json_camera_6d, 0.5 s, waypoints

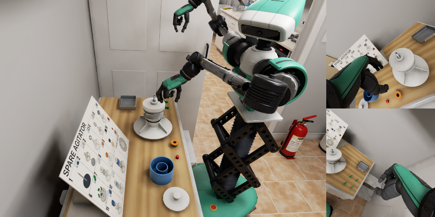R 93 -440 1181, -6 83 56, -99 -1 -10, 7, tips 15 31 124, 15 62 125, 6 44 75, -10 40 66, -21 39 59. L 27 -42 967, -7 83 55, 99 2 11, 52, tips 15 -13 125, 24 -80 126, 6 -80 125, -10 -40 66, -22 -39 59. Base. Camera 751, 6 -83 -56
{"right": {"position": [0.093, -0.440, 1.181], "rotation": [0.078, 0.560, -0.825, -0.995, -0.008, -0.100], "gripper": 0.007, "thumb": [0.015, 0.031, 0.124], "index": [0.015, 0.062, 0.125], "middle": [0.006, 0.044, 0.075], "ring": [-0.010, 0.040, 0.066], "little": [-0.021, 0.039, 0.059]}, "left": {"position": [0.027, -0.042, 0.967], "rotation": [-0.085, -0.554, 0.828, 0.994, 0.015, 0.112], "gripper": 0.052, "thumb": [0.015, -0.013, 0.125], "index": [0.024, -0.080, 0.126], "middle": [0.006, -0.080, 0.125], "ring": [-0.010, -0.040, 0.066], "little": [-0.022, -0.039, 0.059]}, "base": [0.000, 0.000, 0.000]}

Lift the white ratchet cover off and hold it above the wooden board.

{"right": {"position": [0.092, -0.440, 1.181], "rotation": [0.079, 0.560, -0.825, -0.995, -0.008, -0.100], "gripper": 0.008, "thumb": [0.015, 0.031, 0.124], "index": [0.015, 0.063, 0.125], "middle": [0.006, 0.043, 0.075], "ring": [-0.010, 0.040, 0.066], "little": [-0.021, 0.039, 0.059]}, "left": {"position": [-0.040, -0.078, 1.032], "rotation": [-0.083, -0.557, 0.826, 0.994, 0.014, 0.109], "gripper": 0.052, "thumb": [0.015, -0.013, 0.125], "index": [0.024, -0.080, 0.126], "middle": [0.006, -0.080, 0.125], "ring": [-0.010, -0.040, 0.066], "little": [-0.022, -0.039, 0.060]}, "base": [0.000, 0.000, 0.000]}
